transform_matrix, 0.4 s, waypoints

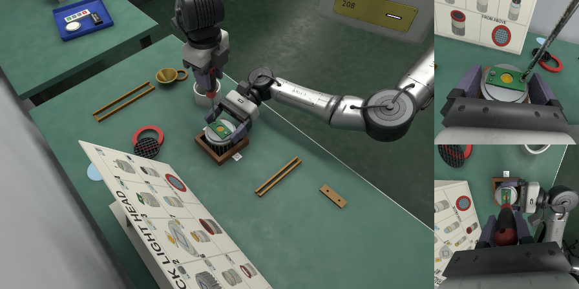R 545 -221 1065, -1 -1 -100, -100 8 1, 32. L 547 -197 889, 95 -17 -26, -18 -98 0, 87. Base. Camera 940 120 1537, -43 -37 -82, -57 82 -7
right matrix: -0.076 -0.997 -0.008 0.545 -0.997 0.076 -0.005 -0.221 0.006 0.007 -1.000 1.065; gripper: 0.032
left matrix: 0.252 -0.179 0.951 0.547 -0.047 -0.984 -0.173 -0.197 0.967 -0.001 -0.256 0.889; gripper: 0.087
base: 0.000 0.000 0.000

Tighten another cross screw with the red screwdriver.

right matrix: 0.753 -0.658 0.000 0.545 -0.658 -0.753 -0.009 -0.221 0.006 0.007 -1.000 1.065; gripper: 0.000
left matrix: 0.252 -0.180 0.951 0.547 -0.046 -0.984 -0.174 -0.197 0.967 0.000 -0.256 0.889; gripper: 0.077
